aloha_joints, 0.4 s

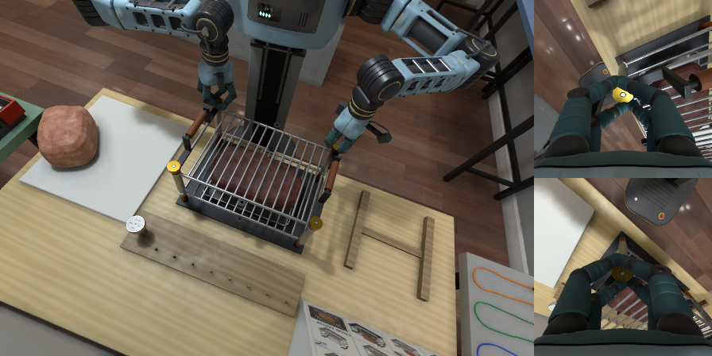R joints 76 49 -74 133 87 -100 -36, 337 -132 201, 0 0 -100, -46 89 0, 0, tips 20 -7 129, 19 -1 128, -19 11 132, -19 0 128. L joints 80 59 -77 120 -92 96 25, 408 209 202, 0 0 -100, 81 -58 0, 0, tips 20 -2 126, 19 -10 131, -19 2 125, -19 10 132. Torso joints 704. Base. Camera 858 11 744, -50 4 -87, -15 98 13
[1.397, 1.035, -1.342, 2.100, -1.608, 1.682, 0.434, 0.00, 0.020, -0.002, 0.126, 0.019, -0.010, 0.131, -0.019, 0.002, 0.125, -0.019, 0.010, 0.132, 1.328, 0.860, -1.298, 2.316, 1.516, -1.739, -0.622, 0.00, 0.020, -0.007, 0.129, 0.019, -0.001, 0.128, -0.019, 0.011, 0.132, -0.019, 0.000, 0.128, 0.704, 0.000, 0.000, 0.000]

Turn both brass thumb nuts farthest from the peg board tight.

[1.394, 1.037, -1.337, 2.099, -1.607, 1.684, 0.553, 0.31, 0.019, 0.028, 0.132, 0.019, -0.023, 0.131, -0.019, -0.030, 0.132, -0.019, 0.023, 0.131, 1.330, 0.860, -1.294, 2.318, 1.521, -1.744, -0.725, 0.25, 0.019, -0.023, 0.131, 0.019, 0.024, 0.130, -0.019, 0.022, 0.131, -0.019, -0.023, 0.130, 0.704, 0.000, 0.000, 0.000]
